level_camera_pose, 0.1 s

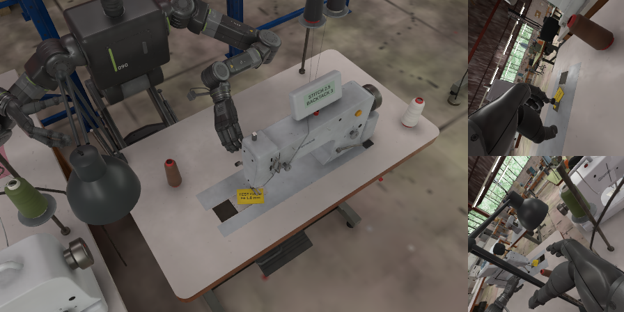R -468 728 670, 94 22 28, 20 31 -93, 96, tips 15 -12 123, 21 106 124, 4 106 125, -13 107 122, -28 104 102. L -28 954 759, 43 85 -30, 14 27 95, 50, tips 15 -15 124, 21 -79 126, 4 -80 125, -12 -80 122, -28 -82 109. Camera 1051, -2 80 59, 100 3 0
R383682417594522528520531407096t500500500i500500500m500500500r500500500l500500500 L493738440543585470514527595050t500500500i500500500m500500500r500500500l500500500

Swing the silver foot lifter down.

L489731446543585470514526596050t500500501i500501500l500500499
